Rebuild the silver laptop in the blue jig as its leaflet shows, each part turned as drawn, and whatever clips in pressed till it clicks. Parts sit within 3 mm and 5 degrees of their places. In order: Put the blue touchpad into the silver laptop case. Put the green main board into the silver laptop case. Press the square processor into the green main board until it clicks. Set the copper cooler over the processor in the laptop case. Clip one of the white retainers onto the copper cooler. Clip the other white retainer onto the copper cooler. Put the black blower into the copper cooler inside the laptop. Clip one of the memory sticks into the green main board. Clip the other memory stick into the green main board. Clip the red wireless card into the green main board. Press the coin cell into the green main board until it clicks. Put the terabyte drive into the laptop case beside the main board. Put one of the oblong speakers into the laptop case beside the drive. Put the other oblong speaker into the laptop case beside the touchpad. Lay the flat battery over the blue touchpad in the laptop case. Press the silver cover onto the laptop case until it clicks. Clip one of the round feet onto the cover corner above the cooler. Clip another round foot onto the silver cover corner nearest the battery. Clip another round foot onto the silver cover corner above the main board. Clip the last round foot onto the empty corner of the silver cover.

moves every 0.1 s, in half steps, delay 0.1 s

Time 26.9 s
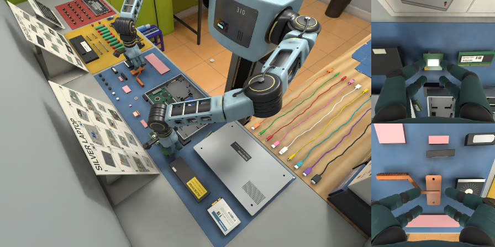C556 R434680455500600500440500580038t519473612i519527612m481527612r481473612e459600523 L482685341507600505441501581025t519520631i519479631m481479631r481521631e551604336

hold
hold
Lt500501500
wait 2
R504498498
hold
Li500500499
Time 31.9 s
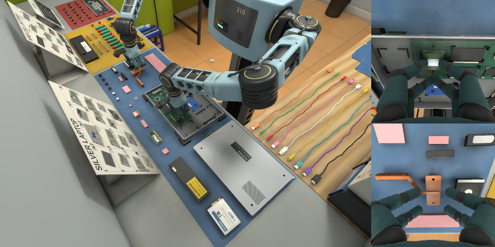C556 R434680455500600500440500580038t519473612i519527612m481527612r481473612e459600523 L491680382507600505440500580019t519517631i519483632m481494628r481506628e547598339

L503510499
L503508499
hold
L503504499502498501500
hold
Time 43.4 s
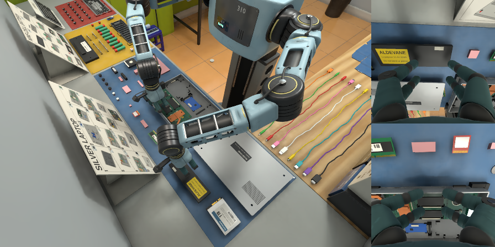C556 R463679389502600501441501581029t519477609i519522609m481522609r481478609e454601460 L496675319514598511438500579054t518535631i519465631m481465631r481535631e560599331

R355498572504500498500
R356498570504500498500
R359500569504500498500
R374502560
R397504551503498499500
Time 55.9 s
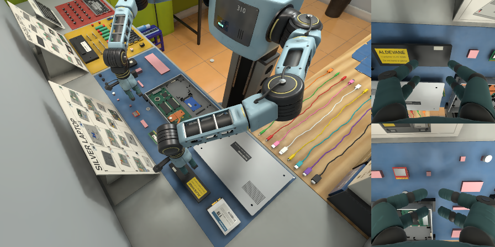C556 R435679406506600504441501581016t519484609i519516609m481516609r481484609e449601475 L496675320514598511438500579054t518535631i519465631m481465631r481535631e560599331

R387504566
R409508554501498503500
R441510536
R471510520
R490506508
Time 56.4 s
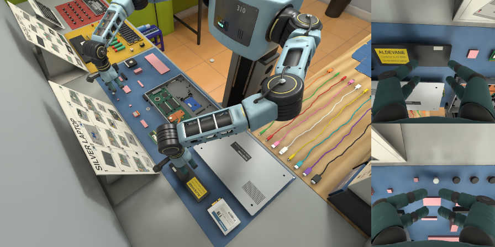C556 R414680418506600504440500580016t519484609i519516609m481516609r481484609e449603479 L495675320514598511438500579054t518535631i519465631m481465631r481535631e560599331

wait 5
R503498499
hold
R503498499
hold
hold
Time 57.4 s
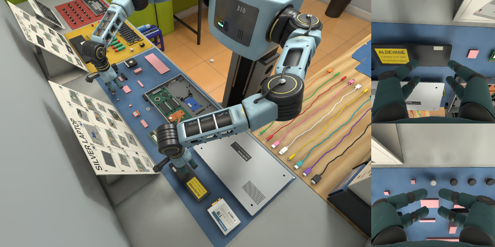C556 R413681419505600504440500580016t519484609i519516609m481516609r481484609e449604479 L496675320514598511438500579054t518535631i519465631m481465631r481535631e560599331

R503504502
R503512502500502500500
R502520504
R502524504
R503526502e503508488
R504526500
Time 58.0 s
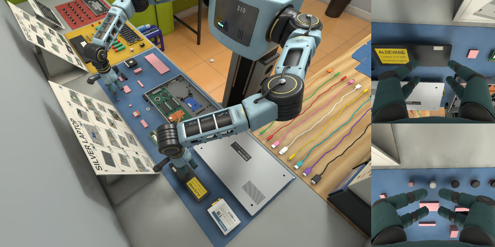C556 R413685419506600504441500581016t519484609i519516609m481516609r481484609e449605479 L496675320514598511438500579054t518535631i519465631m481465631r481535631e560599331

R502520501
R502514501
hold
hold
R503500502
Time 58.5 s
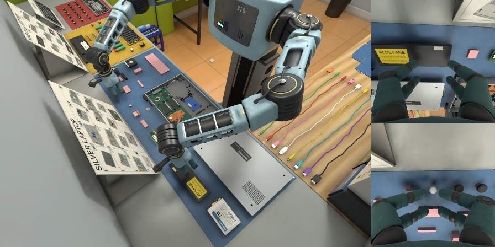C556 R413688419505600504441500581016t519484609i519516609m481516609r481484609e449606477 L496675320514598511438500579054t518535631i519465631m481465631r481535631e560599331

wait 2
R502500501t500505499i500495499m500495500r500505500
hold
R502500501t500505500i500495500r500505500
Rt500505500i500495500m500495500r500505500
Rt500505500i500495500m500495500r500505500
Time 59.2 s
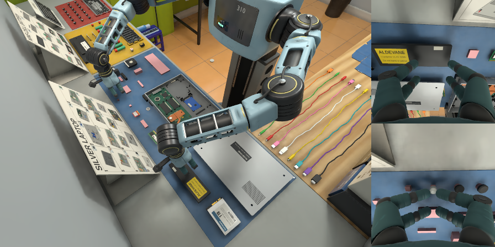C556 R413689419505600504441500581007t519489609i519512609m481511609r481489609e449607477 L496675320514598511438500579054t518535631i519465631m481465631r481535631e560599331

Rt500505500i500495500r500505500
Rt500500501i500499500m500495500r500505500
Rt500501498i500498498m500499499r500501499
R502498501t500503497i500495496m500498498r500502497
R502490501t500504496i500493495m500496496r500504495
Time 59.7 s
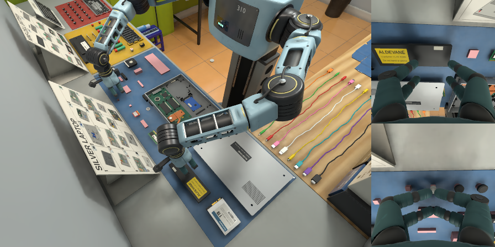C556 R413689419505600504441500581003t519491609i519510610m481507609r481494609e450607477 L496675320514598511438500579054t518535631i519465631m481465631r481535631e560599331

R504474500t500505497m500495496r500505496
R510458499
R525448494
R546448484
R578458471
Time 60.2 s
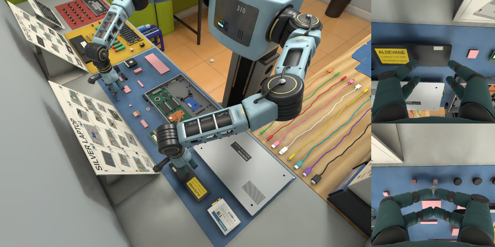C556 R415682418505600504441500581002t519491609i519510610m481506608r481494608e449604479 L496675320514598511438500579054t518535631i519465631m481465631r481535631e560599331

R606472460
R627486453
R636494449
R640498447e504494460
R640500447e506492449
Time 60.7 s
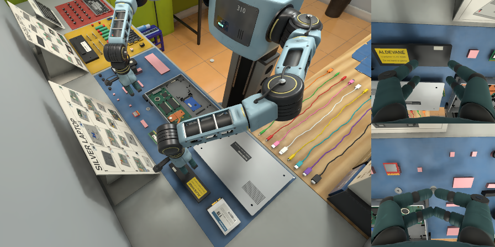C556 R440677408505600504441499581002t519492609i519510610m481506608r481494608e449600480 L496675320514598511438500579054t518535631i519465631m481465631r481535631e560599331

R642500448e510496440
R642500448
R640498447
R639500448
R639500448
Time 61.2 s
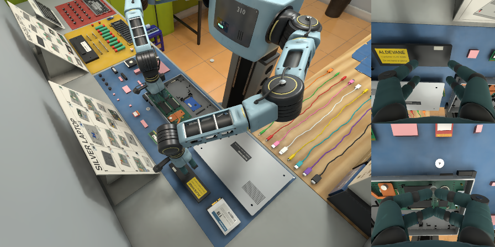C556 R470677396505600505441499581002t519492609i519510610m481506608r481494608e451599467 L496675320514598511438500579054t518535631i519465631m481465631r481535631e560599331

R633504451
R614512458
R589522468
R557524481
R529518492
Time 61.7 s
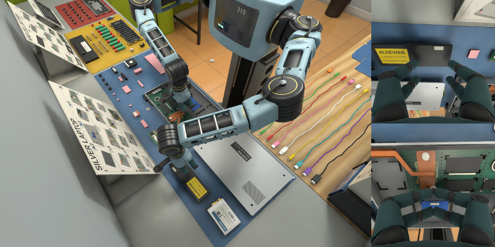C556 R495680387505600505441499581002t519492609i519510610m481506608r481494608e458602450 L496675320514598511438500579054t518535631i519465631m481465631r481535631e560599331

R510510499i500492494
hold
hold
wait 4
R500500504
hold
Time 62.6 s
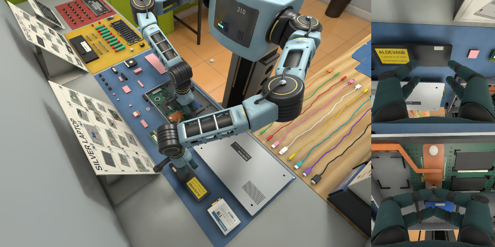C556 R497682386505600504441500581002t519492609i519510610m481506608r481494608e460603448 L496675320514598511438500579054t518535631i519465631m481465631r481535631e560599331

hold
hold
R501502503
R501504503
R501508503
R501510503
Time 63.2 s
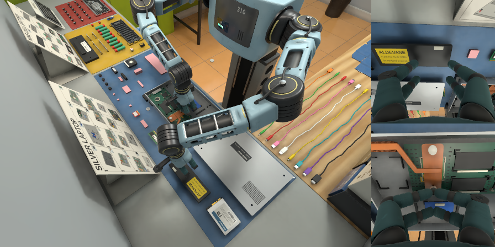C556 R497682386505600504441500581002t519492609i519510610m481506608r481494608e460604448 L496675320514598511438500579054t518535631i519465631m481465631r481535631e560599331

R501510503
R501510503
R501508503
R501508503
hold
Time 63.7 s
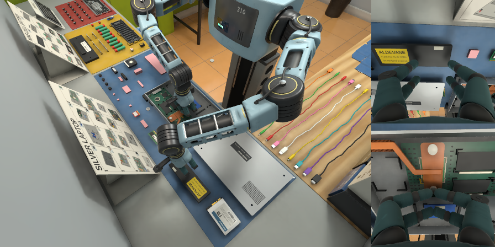C556 R497685386505600504441500581002t519492609i519510610m481506608r481494608e460605448 L496675320514598511438500579054t518535631i519465631m481465631r481535631e560599331

hold
R501508503i500491493m500495496r500505496
R501512503501500498500t500507495i500488490m500492494r500508494
R501516503
R501520503
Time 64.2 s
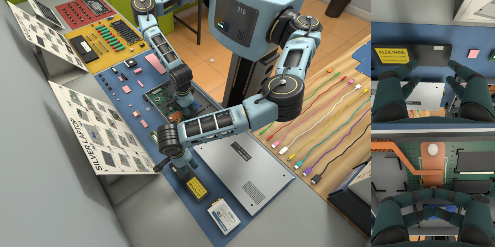C556 R497685386505600504441500581002t519491609i519510609m481506607r481495607e460605448 L496675320514598511438500579054t518535631i519465631m481465631r481535631e560599331

R501522503
R501526503t500507496i500488493
R500526504
R500526504
R500526504
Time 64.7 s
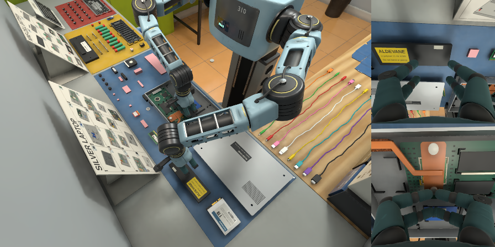C556 R498686386505600503441500581003t519492607i519511606m481506607r481495607e460606447 L496675320514598511438500579054t518535631i519465631m481465631r481535631e560600331

hold
hold
R500514504
R500502504
R500496504
R500492504
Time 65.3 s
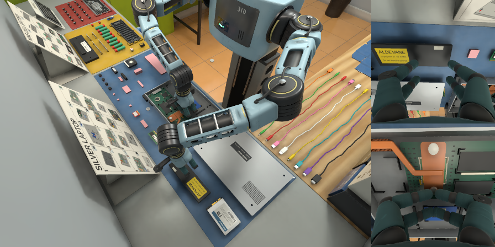C556 R498686386505600504441500581003t519492607i519511607m481506607r481495607e460606447 L496675320514598511438500579054t518535631i519465631m481465631r481535631e560600331

R501492503
R501492503
Rt500508494i500488491
hold
hold
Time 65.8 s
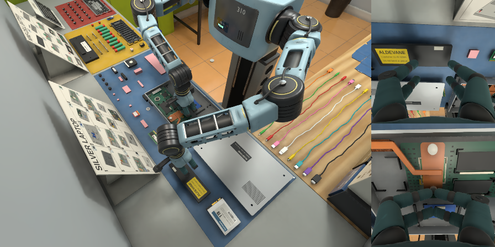C556 R497685386506600505441500581002t519491609i519510609m481506607r481495607e460605448 L496675320514598511438500579054t518535631i519465631m481465631r481535631e560599331

hold
R501500503t500504497i500494496m500496497r500504497
R501502503t500501500i500501500m500501500r500501500
Rt500498500i500502500m500502500r500498500
Rt500495500i500505500m500504500r500496500
R501496503t500493500i500506500m500506500r500492500
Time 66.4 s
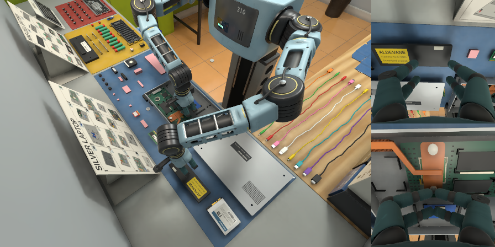C556 R497685386506600505441500581004t519491609i519511609m481508608r481494608e460605448 L496675320514598511438500579054t518535631i519465631m481465631r481535631e560599331

R501494503t500495500i500504500m500506501r500493501
R501492503m500505501r500494501
R501490503m500503501
R502486501
R502480501
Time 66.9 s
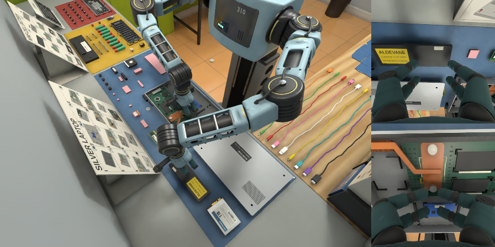C556 R497683386506600505441500581015t519485609i519515609m481514608r481486609e460605448 L496675320514598511438500579054t518535631i519465631m481465631r481535631e560599331

R501462503
R501448503
R501450503
R501462503
R501478503
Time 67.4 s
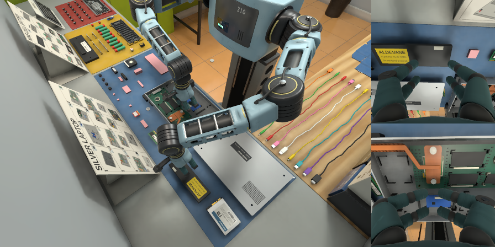C556 R498675386506600504441500581015t519485609i519515609m481515609r481485609e459601449 L496675320514598511438500579054t518535631i519465631m481465631r481535631e560599331

hold
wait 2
Rm500501501r500499501
Rt500495507i500505507m500506508r500494508
Rt500480518i500521518m500521519r500479519
Rt500462522i500539522m500539522r500461522
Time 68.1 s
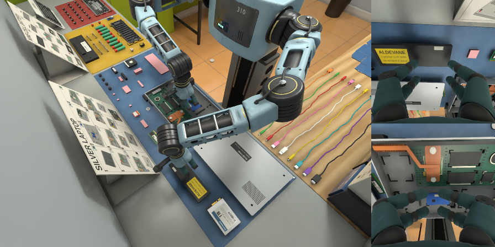C556 R498673386506600505441500581016t519484611i519516610m481516610r481484610e459600449 L496675320514598511438500579054t518535631i519465631m481465631r481535631e560599331

Rt500457515i500541516m500541516r500459516
Rt500470505i500534506m500534506r500466506
Rt500484499
hold
hold
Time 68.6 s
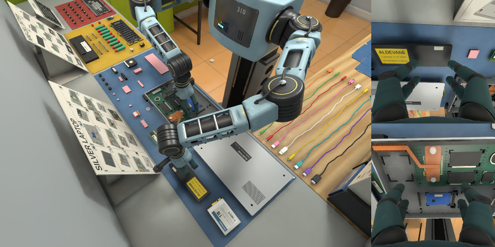C556 R498673386506600505441500581110t519437632i519563632m481562632r481437632e459600449 L496675320514598511438500579054t518535631i519465631m481465631r481535631e560599331

R498498503t500505500i500494500m500495500r500505500
R494496510500504500500t500511500i500488500m500489500r500511500
R478496527499512502500t500511500r500511500
R460498548499524502500t500510499i500490499m500490499r500510499
R435498577501538503500t500511499i500490499m500490499r500510499e460486581
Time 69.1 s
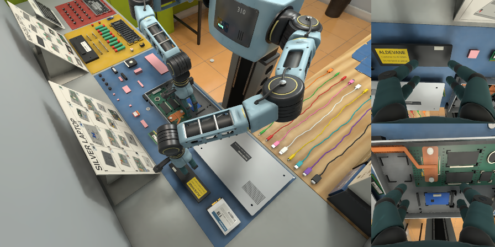C556 R496673388506600504443500582096t519444632i519556632m481557632r481443632e458599451 L496675320514598511438500579054t518535631i519465631m481465631r481535631e560599331

R416500599502550504500t500511500i500489500m500490500r500510500e457484610
R405500613502558504500t500512500i500488500m500489500r500511500e461482625
R399500618502562504500t500513500i500488500m500488500r500512500
R398500620502562504500t500512500i500488500m500489500r500511500
R398500620502562504500t500505500i500490500m500489500r500511500
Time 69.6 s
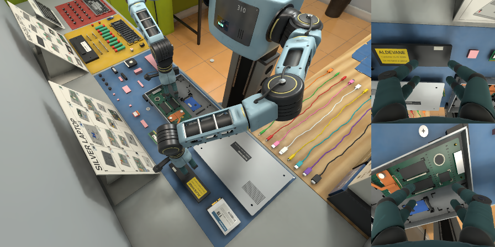C556 R478673408505600502477499597064t519461631i519541631m481542631r481458631e449596475 L496675320514598511438500579054t518535631i519465631m481465631r481535631e560599331

R398502620502562504500t500504500i500495500m500495500r500505500
R398500620502562504500i500496500m500495500r500505500
R398500620502562504500t500504499i500496499m500496499r500504499
R398500620502562504500t500508499i500488498m500488498r500512498
R398500620502562504500t500503499i500495499m500495499r500505499
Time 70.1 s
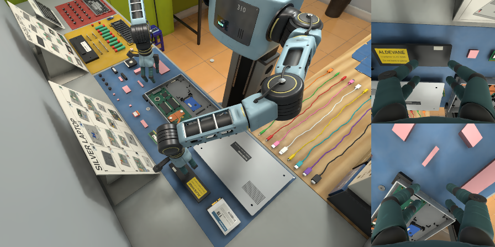C556 R455673434503600500524499597047t519469631i519532631m481532631r481468631e452596507 L496675320514598511438500579054t518535631i519465631m481465631r481535631e560599331

R396500619502562504500t500498500i500501500m500501500r500499500
R396500619502562504500t500496501i500505501
R401502615502560504500m500504501r500496501
R414506602502554504500
R430510584501544503500
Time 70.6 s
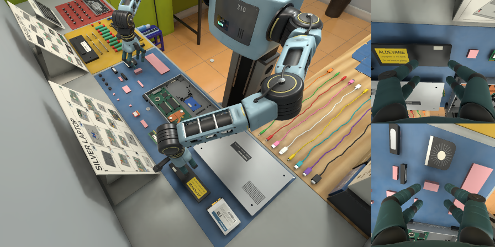C556 R433673459502600499565499576044t519469631i519530631m481530631r481470631e462598527 L495675320514598511438500579054t518535631i519465631m481465631r481535631e560599331

R453512555501528503500
R474510531501516503500
R490506512
hold
hold
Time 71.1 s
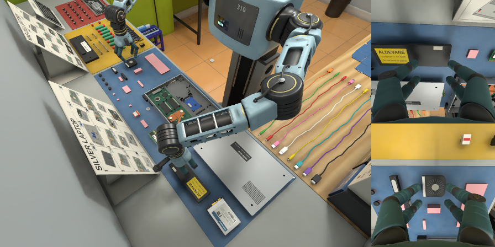C556 R422675471500600499580500560045t519469631i519530631m481531631r481469631e465599531 L495675320514598511438500579054t518535631i519465631m481465631r481535631e560599331

hold
hold
hold
R504498498
R505498496
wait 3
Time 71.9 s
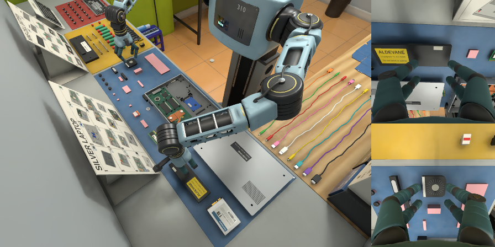C556 R422676471500600500580500560045t519469631i519530631m481531631r481469631e465599531 L495675320514598511438500579054t518535631i519465631m481465631r481535631e560599331

R505506503
R506512506502502501500
R504518505
R502522504
R502524501500500500500
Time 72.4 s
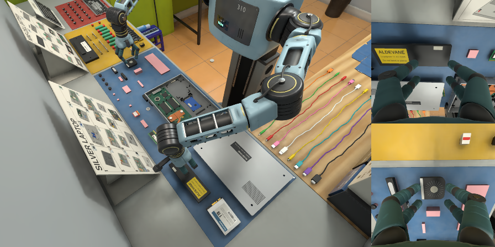C556 R423678471500600500580500559045t519469631i519530631m481531631r481469631e465599531 L495675320514598511438500579054t518535631i519465631m481465631r481535631e560599331

R503524499
R503518499
R502512501
R502506501
hold
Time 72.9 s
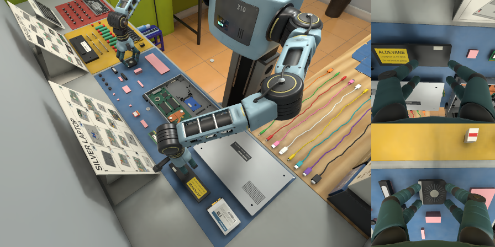C556 R423683471500600500580500559045t519469631i519530631m481531631r481469631e464600530 L495675320514598511438500579054t518535631i519465631m481465631r481535631e560599331

hold
R503502499t500505500i500495500m500495500r500505500
hold
Rt500505500m500495500r500505500
R502504501t500505500i500495500m500495500r500505500
Rt500501500i500495500m500495500r500505500
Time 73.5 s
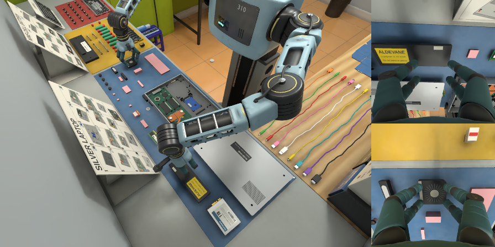C556 R423682471500600500580500560038t519473631i519527631m481528631r481473631e464600530 L496675320514598511438500579054t518535631i519465631m481465631r481535631e560599331

Ri500499500m500495500r500505500
Rt500502500m500498500r500502500
R502504501t500510497i500486496m500486496r500514496
R502500501t500518494i500474491m500474491r500526491
R504494500t500524491i500466485m500466485r500534485
R511476490
R520456475
R540442447
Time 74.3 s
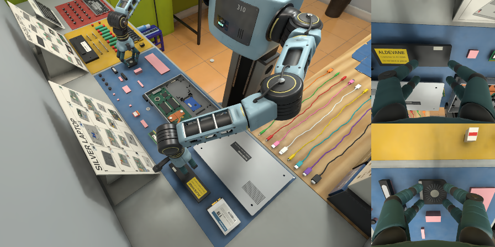C556 R423682471500600500580500560038t519474631i519527631m481527631r481474631e464600530 L495675320514598511438500579054t518535631i519465631m481465631r481535631e560599331

R561442418
R581456395
R589472381
R594486375e447496415
R596494374e447494400
